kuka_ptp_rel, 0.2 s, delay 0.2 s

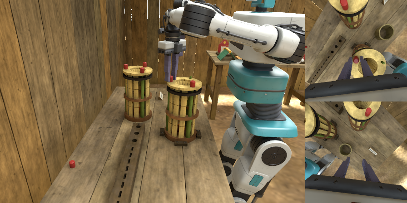R joints 117 69 -99 118 106 -100 19, 372 -312 348, 0 0 -100, 51 -86 1, 50. L joints 104 15 -94 97 103 -87 39, 409 4 300, 0 -1 -100, -68 -73 0, 31. Torso joints 391. Base. Camera 418 957 608, 7 -91 -41, -100 -8 2

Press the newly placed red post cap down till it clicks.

L: PTP_REL {A1 1.05, A2 0.04, A3 1.13, A4 -0.53, A5 1.17, A6 -1.39, A7 -0.28}
